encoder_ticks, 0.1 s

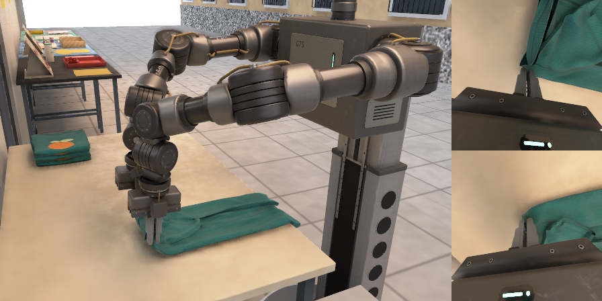R joints 91 0 -119 65 -62 9 69, 610 -69 50, 7 0 -100, -100 3 -7, 4. L joints 88 2 -111 63 -68 4 61, 614 75 50, 8 0 -100, -100 3 -8, 4. Torso joints 751. Base. Camera 825 864 583, -42 -83 -36, -90 44 1
3082,2051,695,2785,1339,2147,2834,4,3047,2076,783,2763,1279,2090,2740,4,751,0,0,2048

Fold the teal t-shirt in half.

3112,2090,718,2928,1336,2049,2919,0,3067,2124,810,2915,1275,1994,2829,0,752,0,0,2048
